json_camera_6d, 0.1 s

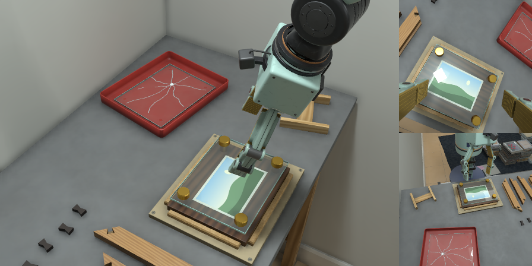R 89 8 933, -27 54 80, 22 -77 60, 142. Camera 808, 2 -74 -68
{"arm": {"position": [0.089, 0.008, 0.933], "rotation": [-0.938, -0.335, -0.092, 0.217, -0.772, 0.597], "gripper": 0.142}}

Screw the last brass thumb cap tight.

{"arm": {"position": [0.066, 0.003, 0.896], "rotation": [-0.911, -0.356, -0.209, 0.187, -0.808, 0.559], "gripper": 0.176}}
